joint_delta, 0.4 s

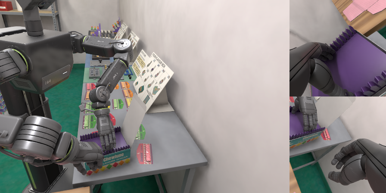R joints 118 74 -123 90 128 -60 -56, 503 -371 214, 0 0 -100, 50 87 0, 13, tips 13 26 105, 20 52 105, 5 52 105, -8 33 56, -18 32 50. L joints 93 3 -115 100 51 -44 67, 426 -149 86, -1 1 -100, -62 79 1, 81, tips 11 5 103, 17 -98 99, 4 -91 102, -10 -97 98, -24 -98 78. Torso joints 744. Base. Camera 721 -669 643, -21 85 -49, 96 27 6

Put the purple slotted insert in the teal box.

R500500500500500500500499t500500500i500500500m500500500r500501499l500500500 L481505498503455500519500t502516494i500498499m499491497r499496498l500500500 B500500500
